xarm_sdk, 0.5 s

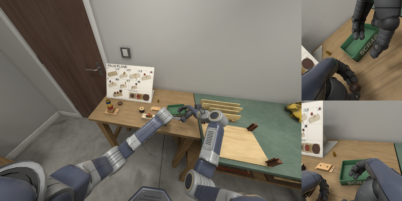R 568 -143 83, 5 67 -74, 100 -7 0, 55, tips 15 12 124, 24 81 125, 7 81 125, -10 41 66, -21 39 60. L 537 -51 29, 0 -1 -100, -100 9 0, 18, tips 15 -28 124, 24 -61 126, 7 -62 125, -10 -40 60, -21 -40 54. Base. Head 6 43. Camera 116 8 625, 72 8 -68, 11 -99 0
right.set_servo_cartesian([568.2, -143.3, 83.1, 179.7, -42.3, 86.1])
right.set_gripper_position(484)
right.move_thumb(15.2, 11.8, 124.2)
right.move_index(23.8, 81.3, 125.0)
right.move_middle(6.5, 81.5, 125.1)
right.move_ring(-10.2, 40.6, 66.1)
right.move_little(-21.3, 39.3, 60.0)
left.set_servo_cartesian([537.1, -51.4, 28.7, -180.0, -0.5, -95.3])
left.set_gripper_position(162)
left.move_thumb(15.3, -28.0, 124.2)
left.move_index(23.6, -60.9, 125.6)
left.move_middle(6.5, -61.6, 125.2)
left.move_ring(-9.8, -40.2, 60.3)
left.move_little(-20.9, -40.0, 54.5)
base.move(0.0, 0.0, 0.0)
head.move(6.1, 43.1)

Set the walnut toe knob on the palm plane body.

right.set_servo_cartesian([568.2, -143.2, 83.1, 179.7, -42.3, 86.1])
right.set_gripper_position(485)
right.move_thumb(15.5, 12.1, 124.1)
right.move_index(23.8, 82.1, 125.7)
right.move_middle(6.5, 81.4, 125.1)
right.move_ring(-10.2, 40.5, 65.4)
right.move_little(-20.8, 38.9, 59.7)
left.set_servo_cartesian([544.4, -23.7, 86.2, -180.0, -0.2, -82.8])
left.set_gripper_position(32)
left.move_thumb(16.4, -38.2, 122.1)
left.move_index(23.2, -57.1, 123.9)
left.move_middle(6.3, -56.9, 123.9)
left.move_ring(-9.8, -41.9, 55.8)
left.move_little(-21.3, -41.2, 51.5)
base.move(0.0, 0.2, 0.0)
head.move(6.0, 43.1)
